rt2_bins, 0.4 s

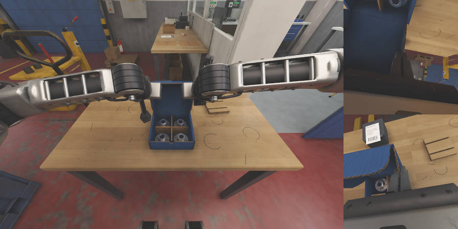R 501 -84 193, 71 4 -70, 5 -100 0, 2. L 501 85 192, 71 -4 -70, 6 100 0, 2. Base. Head 0 45. Camera 122 0 465, 71 0 -71, 0 -100 0

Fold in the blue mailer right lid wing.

0 128 128 128 128 128 126 254 130 137 127 130 129 77 173 128 128 128 128 128
